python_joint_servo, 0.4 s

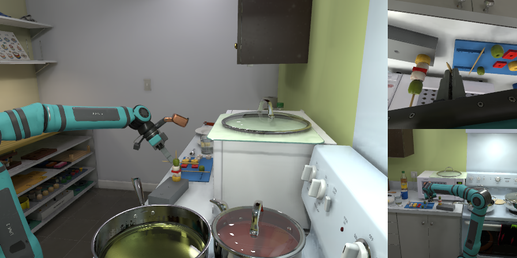R joints -49 -14 112 -34 64 48, 490 321 97, 60 -9 -80, -14 97 -21, 3. Base. Camera 642 -783 491, -5 97 -23, 100 5 -2
arm.servo_j([-0.855, -0.244, 1.956, -0.599, 1.118, 0.832])
arm.gripper.move(0.003)
base.move(0.000, 0.000, 0.000)

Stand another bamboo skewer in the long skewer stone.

arm.servo_j([-0.901, -0.277, 1.919, -0.535, 1.294, 0.489])
arm.gripper.move(0.000)
